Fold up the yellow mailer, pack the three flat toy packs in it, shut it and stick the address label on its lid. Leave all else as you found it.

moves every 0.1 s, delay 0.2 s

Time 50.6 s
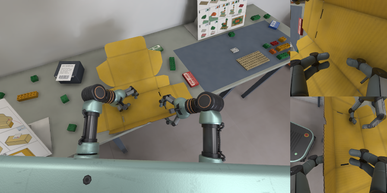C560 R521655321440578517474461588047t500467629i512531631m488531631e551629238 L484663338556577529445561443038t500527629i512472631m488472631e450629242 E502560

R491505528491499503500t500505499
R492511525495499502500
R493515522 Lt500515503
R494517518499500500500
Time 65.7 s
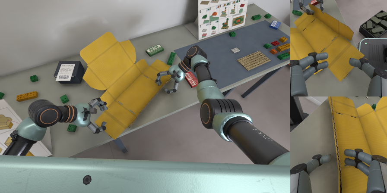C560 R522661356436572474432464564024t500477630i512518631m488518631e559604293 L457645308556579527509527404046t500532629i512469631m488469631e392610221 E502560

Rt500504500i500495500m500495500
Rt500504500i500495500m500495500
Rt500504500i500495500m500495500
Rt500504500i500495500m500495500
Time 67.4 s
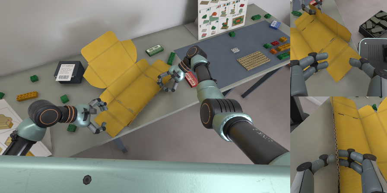C560 R522661356436572474432464564000t500490629i512504630m488505630e559604293 L458646308556579527508527404046t500532629i512469631m488469631e392610220 E502560

R500499496500501500500
R499499488500503500500
R498500479500506500500
R498500473500508500500
R498499469500510501500
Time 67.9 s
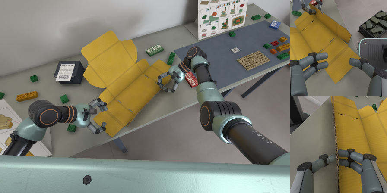C560 R522661353436573475434464566000t500490629i512505630m488505630e559610286 L458646308556579527508527404046t500532629i512469631m488469631e392610220 E502560

R498499467500512501500
R499499466500514500500
R499499467500516500500
R500499467500517501500
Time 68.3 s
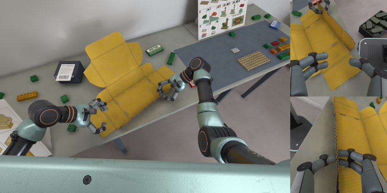C560 R521661339432573488447464577000t500490629i512505630m488505630e558622267 L458645308556579527508527404046t500532629i512469631m488469631e392610220 E502560

R500499467500518501500
R499499470500518500500
R498500474500518500500
R498499478500517501500
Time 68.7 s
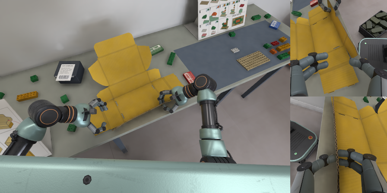C560 R520661328431573504466463587000t500490629i512504630m488505630e557629244 L458645308556579527508527404046t500532629i512469631m488469631e392610221 E502560

R499499481500515501500
R499499486500511500500
R499500493500506500500
hold
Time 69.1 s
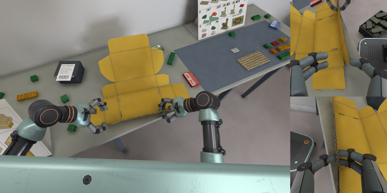C560 R520661319434573520488463592000t500490629i512504630m488505630e554629229 L458646308556579527508527404046t500532629i512469631m488469631e392610221 E502560

hold
R501499499
hold
hold
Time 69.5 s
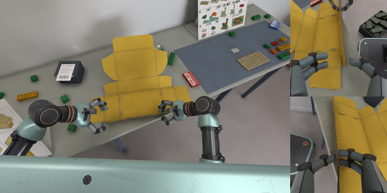C560 R519661319435573521489463592000t500490629i512504630m488505630e553629228 L458646308556579527508527404046t500532629i512469631m488469631e392610221 E502560

Rt500507496i500494497m500494497
Rt500501499i500499499m500499499
Rt500499500i500501500m500501500
Rt500497500i500503500m500503500
Rt500497500i500504500m500504500
Rt500494500i500509500m500508500
Rt500486500i500516500m500515500
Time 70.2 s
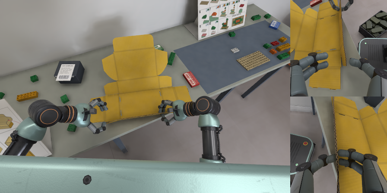C560 R519661319434572521489463592005t500486630i512508631m488508630e553629228 L458646308556579527508527404046t500532629i512469631m488469631e392610221 E502560

Rt500484500i500518500m500518500
Rt500489500i500514500m500515500
hold
Ri500504500
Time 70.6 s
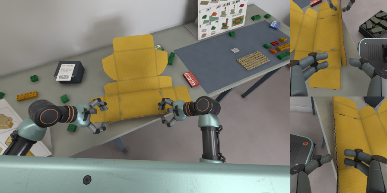C560 R519661319434572521489463592035t500472630i512524631m488524630e553629228 L458646308556579527508527404046t500532629i512469631m488469631e392610221 E502560

hold
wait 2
R501495499
R501486499
R500478500497500502500
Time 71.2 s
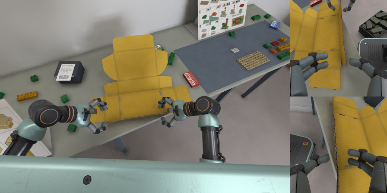C560 R520661319434572521489463592040t500471630i512528631m488528630e553629228 L458646308556579527508527404046t500532629i512469631m488469631e392610221 E502560

R497477502491497507500
R496480503486495511500
R496482504484495512500
R494485510487496510500
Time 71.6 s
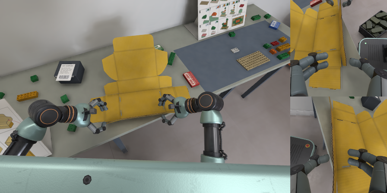C560 R518652319428568511489473596040t500471630i512528631m488528630e557629236 L458646308556578527508527404046t500532629i512469631m488469631e392610221 E502560

R487493526492497506500
R483505539
R483520544
R487531537 L500503499
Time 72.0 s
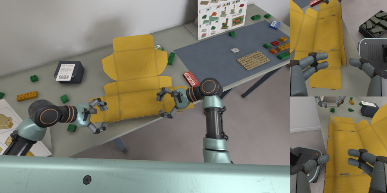C560 R513649329421562499487485598040t500471630i512528631m488528630e556627252 L457646308556579527508527404046t500532629i512469631m488469631e392610221 E502560

R492536523 L501512499500501500500
R496535511501501500500 L502520499
R499529503 L502522499500502500500
R501522500 L502523499500502500500
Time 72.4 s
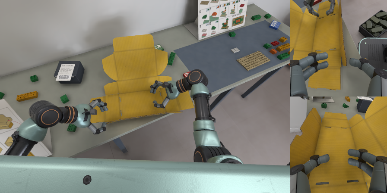C560 R509662339421562499486485598040t500471630i512528631m488528630e554624261 L458649308556579526507527404046t500532629i512469631m488469631e397612219 E502560

R501518499 L501523500501502500500
R501516499m500500501 L501520499
R502517499 L500512500500501500500
hold
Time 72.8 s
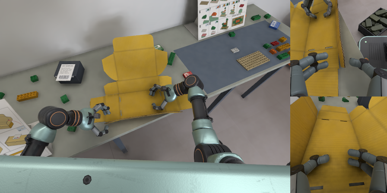C560 R509668342421561500487484598040t500471628i512528631m488528629e555624264 L458660309557578525504528404046t500532629i512469631m488469631e404617218 E502560

hold
Rt500500503m500500503 L501500503
Rt500501503
hold
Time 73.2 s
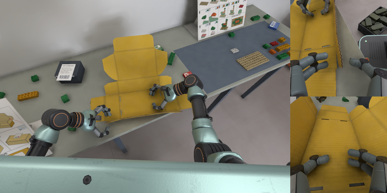C560 R509668342421561500487484598041t500470628i512528631m488528629e555624264 L458661309557578525504528404046t500532629i512469631m488469631e405617218 E502560

Rt500501503m500500503
Rt500501503m500500503
Rm500500504 L501500504
L500500506
Rt500501504
Rt500501503 L500501504
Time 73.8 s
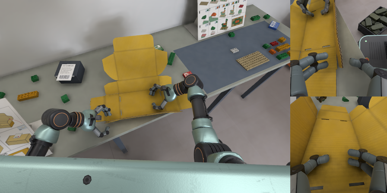C560 R509668342421562500487484598040t500470629i512528631m488528630e555624264 L458661309557578525504528404046t500532629i512469631m488469631e405617219 E502560

hold
hold
Rm500501503 L504503509
L507505517500502500500
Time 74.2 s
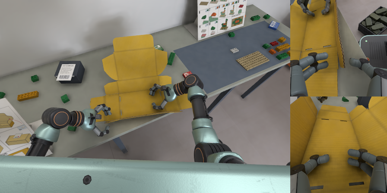C560 R509668342421561500487484598040t500471630i512528631m488528631e555624264 L458661310557578525504528404046t500532629i512469631m488469631e405618219 E502560

Rt500501503 L506498527506510500500
L504488534512519500500
L507483535517523500500
L515485530518523500500
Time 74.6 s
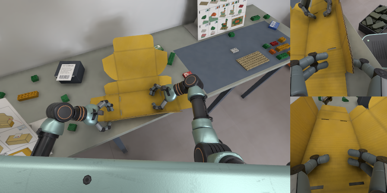C560 R509668342421561500487484598040t500471630i512528631m488528631e555624264 L460659321562575523487538409047t500533630i512469631m488469631e410622228 E502560

L525487524519522501500
L531490518520521502500t500498500
L534494510520521504500
L534497502519520506500
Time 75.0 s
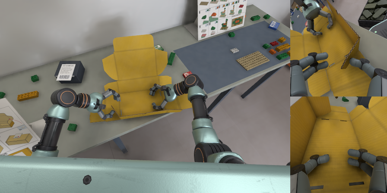C560 R509668342421561500487484598040t500471630i512528631m488528631e555624264 L471653329568570523460561431047t500533630i512469631m488469631e420627238 E502560

Rm500502503 L532500495518519506500
L526503492516517505500
Rt500502502 L516503493514515505500t500499500
Rm500502502 L504501496511512504500
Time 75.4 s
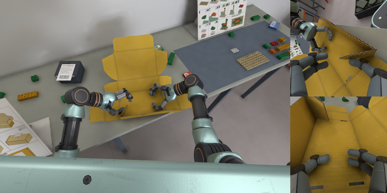C560 R509668342421561500487484598040t500471630i512528631m488528631e554624264 L482653326568569523442570458046t500532630i512469631m488469631e438629236 E502560

L485499499514513505500
Rt500501502 L467498502518515506500
L453502502522516508500t500501500
L448506504523516509500
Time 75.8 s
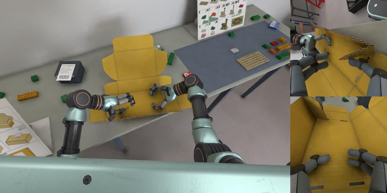C560 R509668342421561500487484598040t500471629i512528631m488528630e554624264 L474652325567569525430571491045t500531629i512469631m488469631e430628234 E502560

L452506516525515509500
L459505531524514509500
Rm500501503 L467507539522511508500
L472511542520510507500
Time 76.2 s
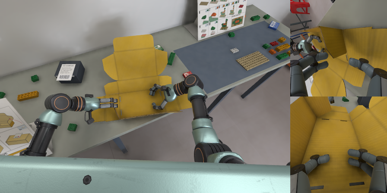C560 R509668342421562500487484598040t500471629i512528631m488529630e555624264 L457654330565568534424560526046t500532629i512469631m488469631e405620234 E502560

L479514542515507505500
Rm500501503 L487516542510504504500
L495517542506501503500
L500515539503500502500
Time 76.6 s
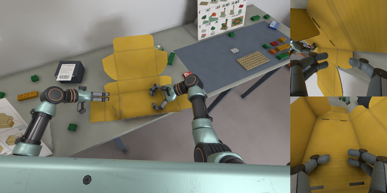C560 R509668342421562500487484598040t500471629i512528631m488528630e555624264 L447660349564564543424545547046t500532629i512469631m488469631e405620244 E502560

L502510526
L502504511
hold
L500501502500500500500
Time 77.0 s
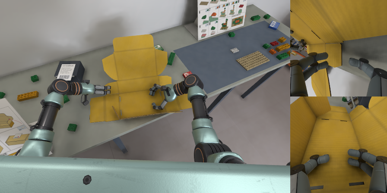C560 R509668342421561500487484598040t500471629i512528631m488528630e555624264 L448663357564564544424544548046t500532629i512469631m488469631e411622253 E502560

hold
L500501502
L504501502
L520502504500500499500
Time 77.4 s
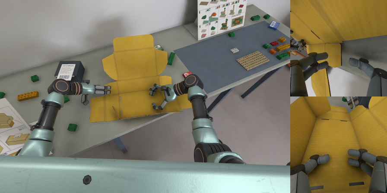C560 R509668342421561500487484598040t500471629i512528631m488528630e555624264 L448663357564563544424544548046t500532629i512469631m488469631e411622253 E502560

L536502505
L530494496499499498500
L515486484498498498500
L506485475496497498500
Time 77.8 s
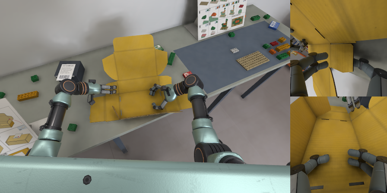C560 R509668342421561500487484598040t500471630i512528631m488528630e554624264 L458662357565562544424545548046t500532629i512469631m488469631e418625253 E502560

L509489474494496497500
Rm500502503 L515491477493494495500
L520493483492493494500
L524494490492492494500
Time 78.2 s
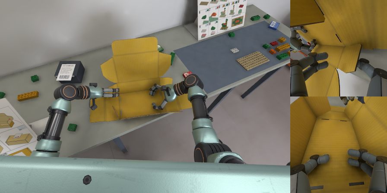C560 R509668342421561500487484598040t500471629i512528631m488528630e555624264 L463656345565562544424553538047t500533630i512469631m488469631e418626243 E502560

L527496496492493495500
L528497503493494496500
L528498510494495497500t500498499
L525499516
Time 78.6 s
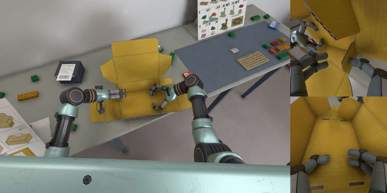C560 R509668342421562500487484598040t500471629i512528631m488528630e555624264 L473654344565562544425561524047t500533630i512469631m488469631e428628240 E502560

L520501519
L511502514
L501501506
L484498498
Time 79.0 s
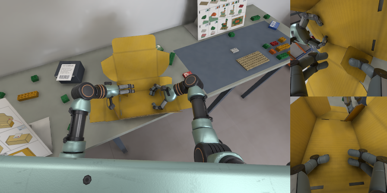C560 R509668342421561500487484598040t500471629i512528631m488528630e554624264 L480653348564563544425562522045t500531629i512469631m488469631e439629245 E502560

L469496493499500500500
L458499488496497504500t500501501
L454503485492495509500
L453506484490493513500
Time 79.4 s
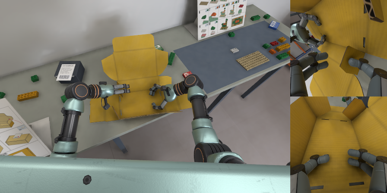C560 R509668342421561500487484598040t500471629i512528631m488528630e555624264 L467652344561567543422560518045t500531629i512469631m488469631e426628243 E502560

L453508485488493515500
L454512484486492518500
L456516483485492520500
L461522484484493521500
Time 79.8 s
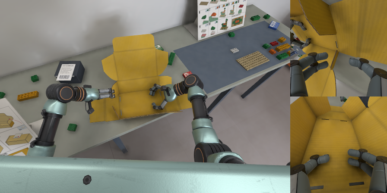C560 R509668342421561500487484598040t500471629i512528631m488528630e555624264 L449655337543583537411545503046t500532630i512469631m488469631e411623240 E502560

L467525487485495520500
L482517493490497513500
L494508498
L500502502
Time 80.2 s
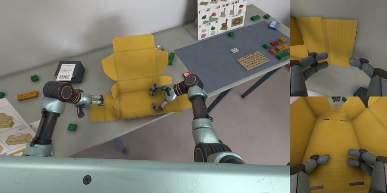C560 R509668342421561500487484598040t500471629i512528631m488528630e555624264 L435664331517596522403519489046t500532630i512469631m488469631e413624242 E502560

hold
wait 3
L501502502
hold
Rt500501502
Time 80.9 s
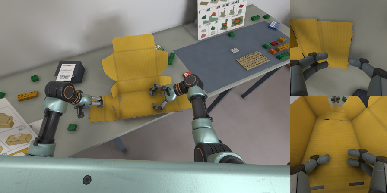C560 R509668342421561500487484598040t500471629i512528631m488528630e555624264 L435664331516596522402519489046t500532630i512469631m488469631e414624242 E502560

hold
hold
L499512501498499503500
L499521499497499505500
L506517501497499504500
